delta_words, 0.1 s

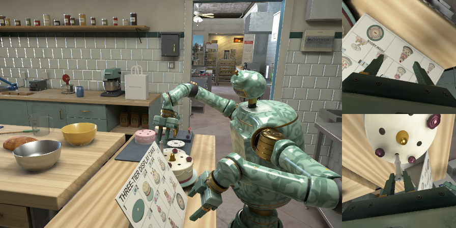R -37 421 1062, -17 93 -34, 90 1 -43, 22. L 80 503 702, -51 81 29, 2 34 -94, 80. Base. Camera 637, 0 26 97, 100 -1 0

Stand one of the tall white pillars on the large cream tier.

R down 6 close 22 L right 0 B500500500
